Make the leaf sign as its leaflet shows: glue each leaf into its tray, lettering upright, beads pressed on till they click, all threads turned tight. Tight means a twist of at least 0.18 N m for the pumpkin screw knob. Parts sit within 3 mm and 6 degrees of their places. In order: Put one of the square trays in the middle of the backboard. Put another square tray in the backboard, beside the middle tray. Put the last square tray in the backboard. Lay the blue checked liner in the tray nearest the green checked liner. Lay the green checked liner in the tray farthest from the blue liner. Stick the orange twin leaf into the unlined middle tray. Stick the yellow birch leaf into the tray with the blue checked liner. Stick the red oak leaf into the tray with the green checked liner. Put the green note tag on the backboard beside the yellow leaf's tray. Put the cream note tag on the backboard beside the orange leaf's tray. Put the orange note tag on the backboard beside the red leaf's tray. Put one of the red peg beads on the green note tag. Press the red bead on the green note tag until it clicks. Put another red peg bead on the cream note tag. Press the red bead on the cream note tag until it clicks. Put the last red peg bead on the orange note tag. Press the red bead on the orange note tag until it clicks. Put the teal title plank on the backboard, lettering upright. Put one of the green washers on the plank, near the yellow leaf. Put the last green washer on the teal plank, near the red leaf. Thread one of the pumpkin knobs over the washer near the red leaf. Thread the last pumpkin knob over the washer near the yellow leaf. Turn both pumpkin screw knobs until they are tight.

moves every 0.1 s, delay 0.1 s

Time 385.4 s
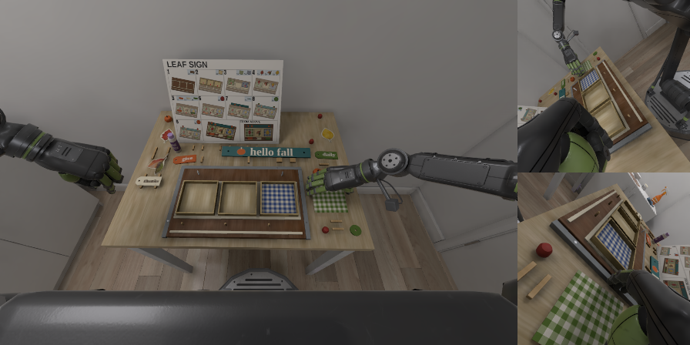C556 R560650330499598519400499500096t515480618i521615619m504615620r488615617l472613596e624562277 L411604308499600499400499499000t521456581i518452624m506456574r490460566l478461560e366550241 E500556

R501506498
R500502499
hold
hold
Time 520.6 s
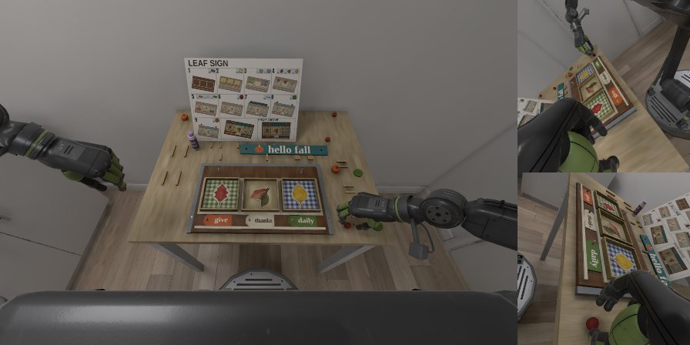C556 R569643302500600500414500551031t515524624i524570625m506570625r490540566l478539560e634556244 L411605309499600500400499500018t515477624i515430625m506457574r490460566l479461560e366552242 E500556

hold
hold
hold
hold
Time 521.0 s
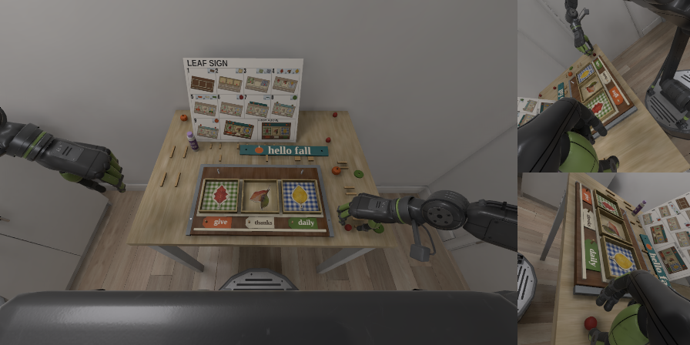C556 R569642301500600500414500551031t515524624i524570625m506570625r490540566l478539560e634556244 L411604309499600500400499500018t515477624i515430625m506457574r490460566l479461560e366552242 E500556

hold
hold
R501509501
R501517501
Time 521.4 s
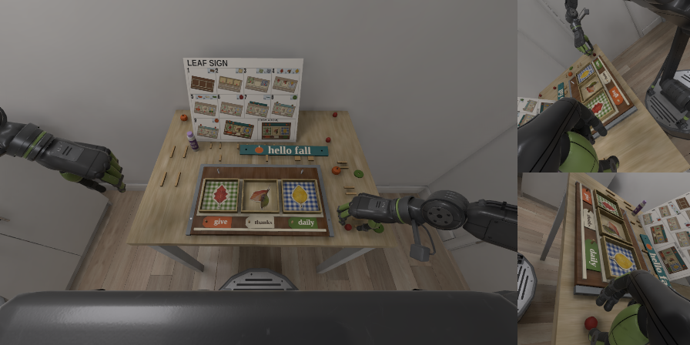C556 R569643301500600500414500551031t515524624i524570625m506570625r490540566l478539560e634557244 L411604309499600500400499500018t515477624i515430625m506457574r490460566l479461560e366552242 E500556

R500517500
R500514500
hold
hold
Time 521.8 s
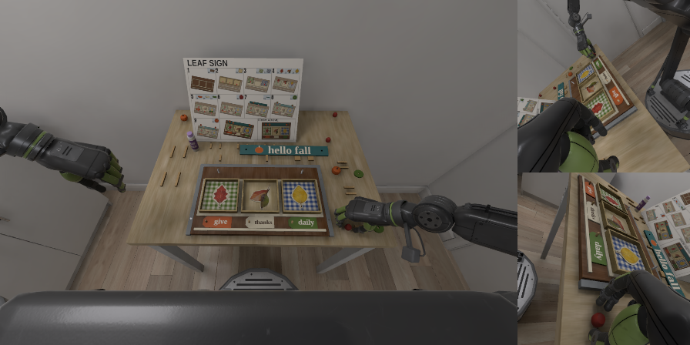C556 R569650302500600500414500551032t515523624i524570625m506570625r490540566l478539560e634560246 L411604309499600500400499500018t515477624i515430625m506457574r490460566l479461560e366552242 E500556

R501500499
hold
hold
R500500500t500505500i500495500m500495500
hold
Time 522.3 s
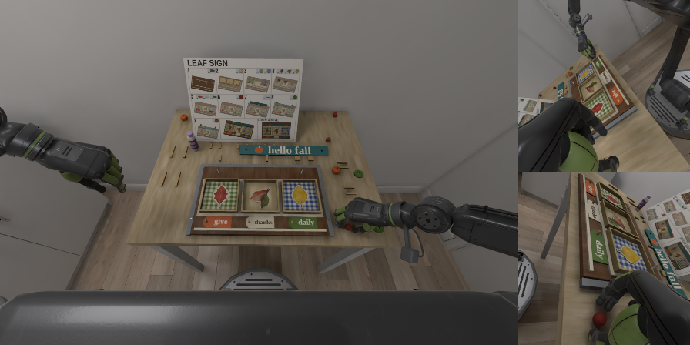C556 R570650301500600500414500551030t515524624i524569625m506569625r490540566l478539560e634559246 L411604309499600500400499500018t515477624i515430625m506457574r490460566l479461560e366552242 E500556

Rt500505500i500495500m500495500
Rt500505500i500495500m500495500
Rt500505500i500495500m500495500
Rt500506500i500495500m500495500
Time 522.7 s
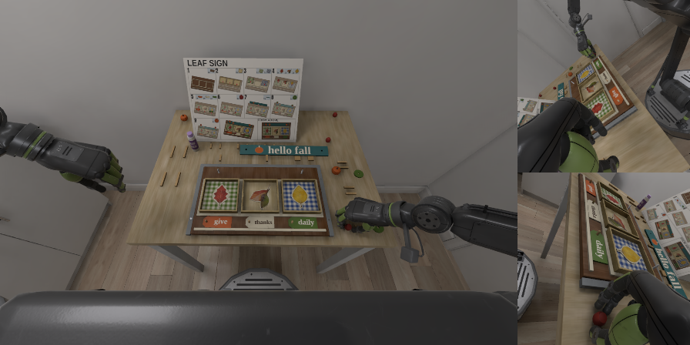C556 R570650302501600500414501551019t515528625i524562626m506562625r490540566l478539560e634559247 L411604309499600500400499500018t515477624i515430625m506457574r490460566l479461560e366552242 E500556

Rt500506500i500494500m500495500
Rt500507499i500494500m500495500
Rt500503499m500500499
Rt500508498i499498499m500498499r500500499l500500499
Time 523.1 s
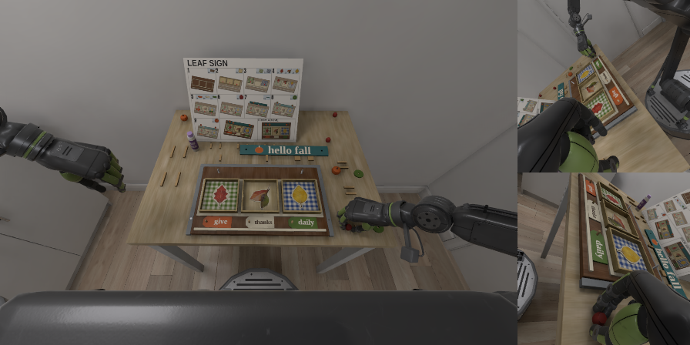C556 R570650302501600500414501551014t515529625i524557626m507558626r490540566l478539560e634559247 L411604309499600500400499500018t515477624i515430625m506457574r490460566l479461560e366552242 E500556

Rt501513496i499497498m499496498r500500497l501500497
hold
Rt501512497i499496498m500495498r500500497l501501497
Rt500510498i499495499r500500497
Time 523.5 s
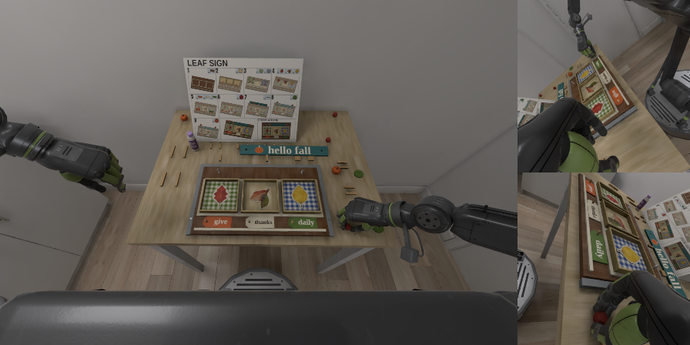C556 R570650302500600500414500551011t515532624i524558625m506559625r490540563l479540557e634559247 L411604309499600500400499500018t515477624i515430625m506457574r490460566l479461560e366552242 E500556

Rr500500497l500500498
R500496500r500500497l500500498
R500491500
R497483500500499501500i499495498r500501497l500501498
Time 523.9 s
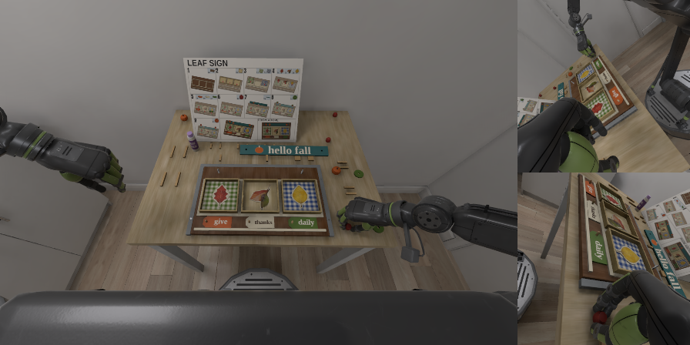C556 R570648302500600500414500551012t515532625i524558626m507559625r490540560l479540554e634559246 L411604309499600500400499500018t515477624i515430625m506457574r490460566l479461560e366552242 E500556

R491478500500497500500
R478483501500492500500
R464490502500488500500r499501498l500501498
R456495502500485500500
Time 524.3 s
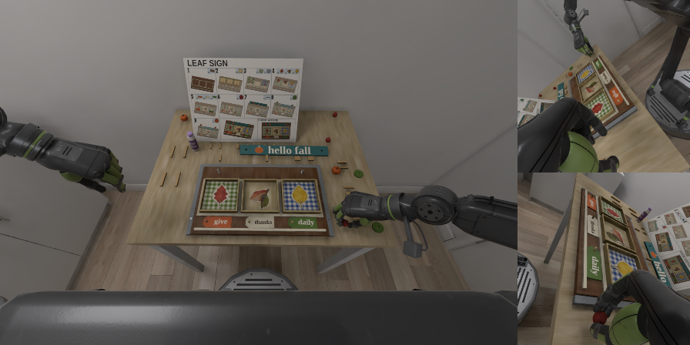C556 R560641302500600500409500541012t515531625i524557626m507559625r490541557l478541552e633561250 L411604309499600500400499500018t515477624i515430625m506457574r490460566l479461560e366552242 E500556

R454495503500484500500
R453495503500484500500r500502499
R453495502500484500500e481523542
R456496502500485501500e478519541
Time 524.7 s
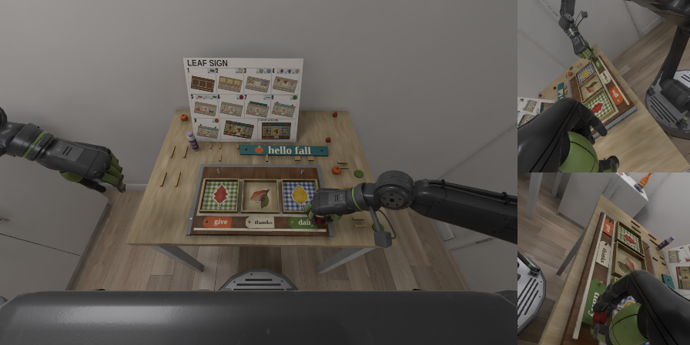C556 R539640303501600499401501517012t515531625i524557626m507559625r490543556l478542551e626572267 L411604309499600500400499500018t515477624i515430625m506457574r490460566l479461560e366552242 E500556

R460497502501487501500
R472501500500491500500
R484506500500495500500
R494505499
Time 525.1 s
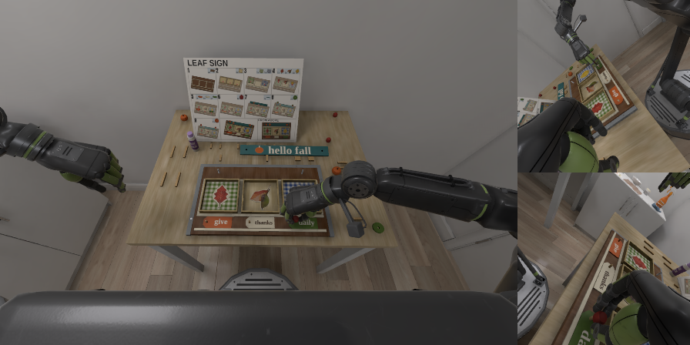C556 R526641304501600500400501502012t515532625i524557626m507559625r490543555l478542551e619578278 L411605309500600500400500500018t515477624i515430625m506457574r490460566l479461560e366552241 E500556

R499501499501499501500
R501499499
R501499499500500500500
hold
